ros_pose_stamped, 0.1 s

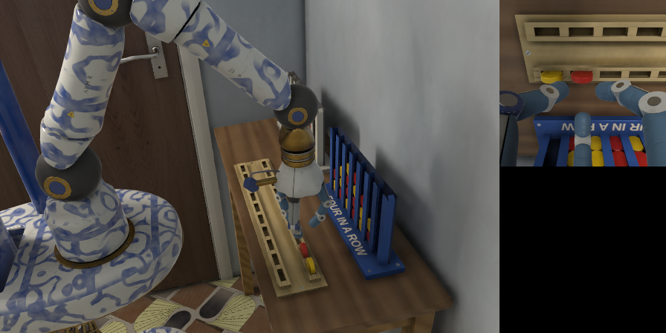R 467 -91 855, 1 0 -100, 50 87 0, 31, tips 0 -24 147, 20 12 146, -21 12 147. Base. Camera 287 -728 1425, 12 83 -54, 98 -20 -9
pose: {position: {x: 0.4671, y: -0.0913, z: 0.8546}, orientation: {x: 0.258, y: 0.966, z: -0.001, w: 0.004}}
gripper: {position: 0.0314}
thumb: {thumb_x: 0.0000, thumb_y: -0.0242, thumb_z: 0.1468}
index: {index_x: 0.0202, index_y: 0.0115, index_z: 0.1462}
middle: {middle_x: -0.0206, middle_y: 0.0119, middle_z: 0.1467}
base: {forward: 0.0000, left: 0.0000, turn_left: 0.000}

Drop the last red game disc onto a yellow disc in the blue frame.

pose: {position: {x: 0.4658, y: -0.0909, z: 0.8204}, orientation: {x: 0.258, y: 0.966, z: -0.001, w: 0.005}}
gripper: {position: 0.0316}
index: {index_x: 0.0198, index_y: 0.0110, index_z: 0.1456}
middle: {middle_x: -0.0209, middle_y: 0.0119, middle_z: 0.1468}
base: {forward: 0.0001, left: 0.0000, turn_left: 0.000}
